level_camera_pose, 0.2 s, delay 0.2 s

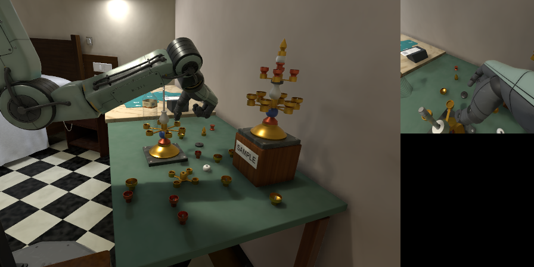R -25 223 729, -34 86 39, 80 4 60, 46, tips 19 10 148, 20 98 145, 7 53 89, -13 48 80. Base. Camera 366, 2 37 93, 100 -5 0
R494556432466586539580504560046t500500500i500500500m500500500r500500500 B500500500

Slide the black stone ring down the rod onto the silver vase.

R502573444469589532575502567027t503515481i503490485
